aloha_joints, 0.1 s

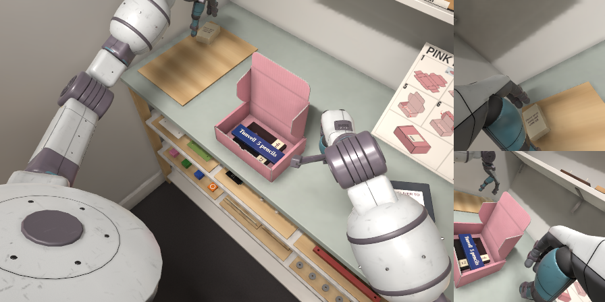R joints 94 37 -46 122 54 -81 31, 707 -19 1022, 17 12 -98, 79 57 21, 30, tips 21 33 153, 30 83 155, 6 83 154. L joints 95 48 -31 56 44 -73 6, 923 668 921, -4 7 -100, -96 -26 2, 108, tips 22 6 154, 30 -122 155, 6 -122 155. Torso joints 351. Base. Camera 209 -253 1780, 36 44 -82, 71 -70 -7
[1.666, 0.843, -0.549, 0.981, 0.771, -1.276, 0.103, 0.90, 0.022, 0.006, 0.154, 0.030, -0.122, 0.155, 0.006, -0.122, 0.155, 1.633, 0.643, -0.806, 2.121, 0.935, -1.421, 0.543, 0.25, 0.021, 0.033, 0.153, 0.030, 0.083, 0.155, 0.006, 0.083, 0.154, 0.351, 0.000, 0.000, 0.000]

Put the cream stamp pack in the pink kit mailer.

[1.759, 0.765, -0.571, 0.761, 0.721, -1.179, 0.018, 0.90, 0.022, 0.006, 0.154, 0.030, -0.122, 0.155, 0.006, -0.122, 0.155, 1.633, 0.643, -0.805, 2.123, 0.937, -1.421, 0.544, 0.25, 0.021, 0.033, 0.153, 0.030, 0.083, 0.155, 0.006, 0.083, 0.154, 0.351, 0.000, 0.000, 0.000]
